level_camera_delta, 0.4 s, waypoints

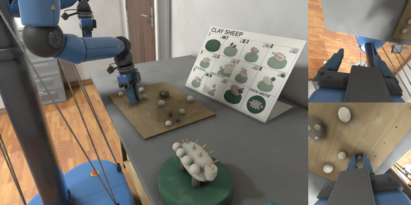R -98 429 844, 16 99 -6, -37 0 -93, 20. L -326 253 1091, -7 100 -2, 39 0 -92, 94. Base. Camera 454, -2 47 88, 100 4 0

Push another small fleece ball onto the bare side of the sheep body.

R509472486496501503480 L500500500
